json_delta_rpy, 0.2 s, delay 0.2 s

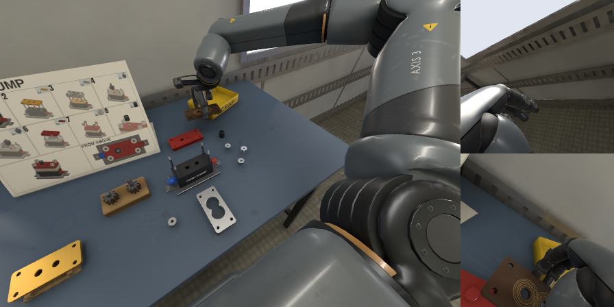R 609 -228 937, -2 0 -100, 99 -15 -2, 53, tips 17 12 124, 27 81 125, 6 82 125, -13 42 57. L 313 566 1011, 0 1 -100, -70 -71 -1, 96, tips 17 13 122, 29 -106 123, 6 -107 125, -18 -107 121. Base. Camera 118 -41 1284, 57 -35 -74, -52 -85 0

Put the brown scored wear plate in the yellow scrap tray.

{"right": {"position": {"x": 45.1, "y": -34.2, "z": -14.9}, "rotation": {"roll": -0.2, "pitch": 0.2, "yaw": -3.0}, "grip": 0.39}}
